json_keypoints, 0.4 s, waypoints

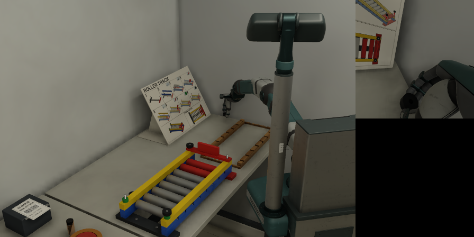R 855 74 46, 9 14 -99, 99 -11 7, 23, tips 15 27 124, 24 66 126, 6 65 125. Base. Camera -1142 654 955, 90 -14 -41, -17 -99 -2
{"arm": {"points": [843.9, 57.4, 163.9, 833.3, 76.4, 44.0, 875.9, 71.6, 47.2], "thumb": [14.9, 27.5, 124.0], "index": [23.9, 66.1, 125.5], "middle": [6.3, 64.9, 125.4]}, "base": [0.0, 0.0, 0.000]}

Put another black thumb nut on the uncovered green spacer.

{"arm": {"points": [787.9, 100.3, 223.6, 784.2, 118.8, 104.2, 813.0, 115.6, 106.4], "thumb": [16.1, 41.6, 119.9], "index": [22.7, 57.6, 123.5], "middle": [5.9, 58.2, 122.7]}, "base": [0.3, 0.0, 0.000]}
